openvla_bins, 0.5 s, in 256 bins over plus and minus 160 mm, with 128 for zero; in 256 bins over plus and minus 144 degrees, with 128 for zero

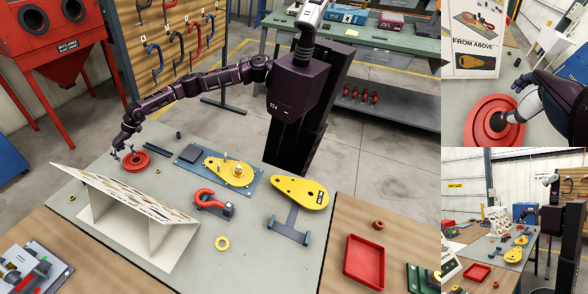R -407 40 978, 13 85 52, -91 31 -28, 49, tips 13 9 104, 20 70 105, 5 70 105, -8 34 55, -18 33 50. Base. Camera 787, 2 -71 -71

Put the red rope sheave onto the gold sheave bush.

127 149 147 128 128 128 156 128 128 128 128 128 128 128 128 128 128 128 128 128 128 128 128 128 128
